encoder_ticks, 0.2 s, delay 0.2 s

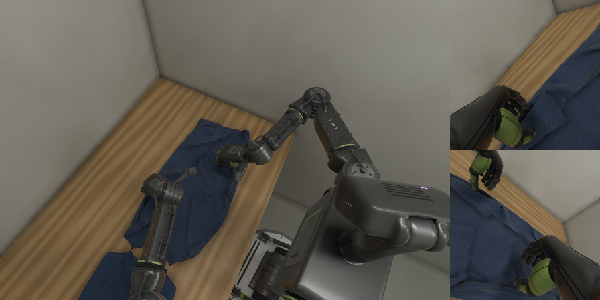R joints 82 52 -91 132 44 -83 83, 426 -158 103, 0 -1 -100, 100 0 0, 32, tips 15 23 125, 21 70 125, 4 71 126, -13 71 122, -28 73 109. L joints 85 28 -93 91 52 -65 63, 577 62 91, 0 1 -100, -98 17 0, 34, tips 15 -22 124, 21 -71 125, 4 -72 125, -12 -72 121, -28 -74 109. Torso joints 366. Base. Camera 240 235 984, 23 -44 -87, -84 -54 5
2979,2637,1010,3546,2552,1108,2997,32,15,23,125,21,70,125,4,71,126,-13,71,122,-28,73,109,3015,2362,985,3088,2643,1312,2768,34,15,-22,124,21,-71,125,4,-72,125,-12,-72,121,-28,-74,109,366,0,0,2048

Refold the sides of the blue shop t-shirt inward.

2979,2703,1017,3546,2559,1154,2936,32,15,23,125,21,70,125,4,71,125,-13,70,122,-27,72,109,3014,2332,989,3080,2631,1284,2803,34,15,-22,124,21,-71,125,4,-72,125,-12,-72,121,-28,-74,109,366,0,0,2048
